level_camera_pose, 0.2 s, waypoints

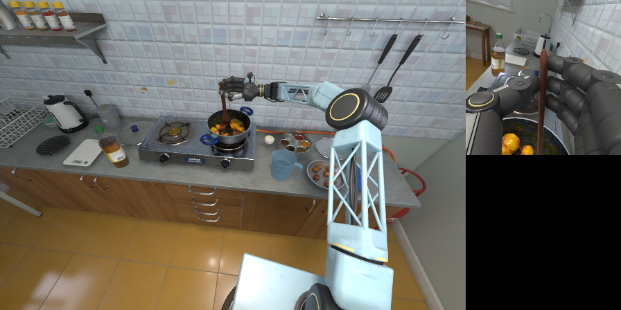R -48 467 877, -99 5 12, 11 -17 98, 1, tips 0 -14 174, 30 9 177, 0 10 178, -30 11 178. Base. Head 16 48. Camera 846, 0 74 67, 100 0 0
R488617469401505512511483598001t500500500i500500500m500500500r500500500 B500500500 E500500

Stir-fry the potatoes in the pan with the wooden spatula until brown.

R494617470401505515514482597000t500526486i500485493m500482491r500483492
